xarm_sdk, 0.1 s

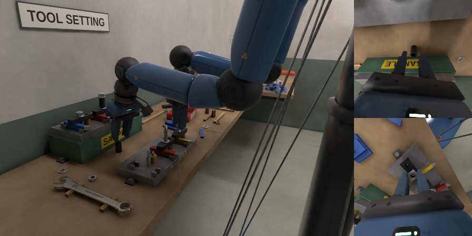R 372 29 90, 0 -1 -100, -87 50 0, 24. L 518 169 66, 25 -7 -97, 26 97 0, 33. Base. Camera 46 719 375, 41 -85 -33, -90 -44 3
right.set_servo_cartesian([371.6, 29.4, 90.1, -179.8, -0.2, -120.0])
right.set_gripper_position(219)
left.set_servo_cartesian([518.3, 169.0, 66.2, 180.0, 15.0, 164.9])
left.set_gripper_position(296)
base.move(0.0, 0.0, 0.0)

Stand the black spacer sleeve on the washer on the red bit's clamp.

right.set_servo_cartesian([371.5, 29.3, 90.6, -179.8, -0.3, -120.0])
right.set_gripper_position(165)
left.set_servo_cartesian([519.8, 169.7, 63.4, 180.0, 14.9, 164.8])
